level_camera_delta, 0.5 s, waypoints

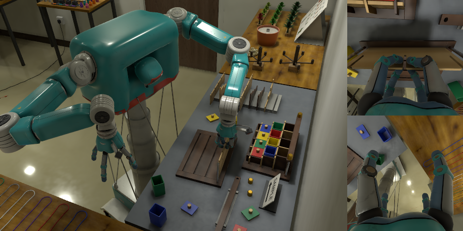R -235 756 718, -2 100 0, -96 -1 28, 126, tips 0 -73 123, 72 0 123, 0 72 123, -72 0 123. L 167 945 973, -2 100 5, 39 5 -92, 15, tips 0 14 122, 15 0 122, 0 -14 122, -15 0 123. Base. Camera 1045, -3 62 78, 100 5 0

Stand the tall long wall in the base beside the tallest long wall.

R500500500t500500500i500500500m500500500r500500500 L500494501500500500511t500507501i506500501m500494501r495500501 B500500500
